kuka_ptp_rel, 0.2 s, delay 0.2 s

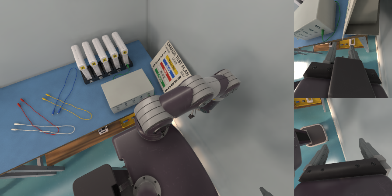R joints 14 -17 5 145 37 37 51, 304 -167 452, 32 29 -90, 95 -11 30, 94. L joints 0 81 15 82 117 -55 -49, 338 350 74, -35 73 -59, 80 -10 -60, 40. Torso joints 859. Base. Head 63 63. Camera -29 57 935, 21 41 -89, 89 -45 0

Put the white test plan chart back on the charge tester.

R: PTP_REL {A1 -0.09, A2 -0.01, A3 -0.01, A4 0.01, A5 -0.03, A6 -0.03, A7 0.10}
L: PTP_REL {A1 2.35, A2 0.07, A3 -0.05, A4 -0.41, A5 -2.01, A6 -0.11, A7 -0.57}
L: GRIP(32.7)
